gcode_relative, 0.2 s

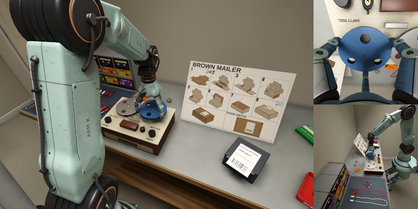R 394 2 955, -3 -1 -100, 56 83 -2, 119, tips 0 -70 147, 57 32 147, -59 33 146. Base. Camera -108 -242 1454, 69 31 -65, 33 -94 -8

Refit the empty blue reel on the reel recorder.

G91 G1 X-0.4 Y-0.1 Z-3.7 A0.0 B0.0 C0.0 S104.0
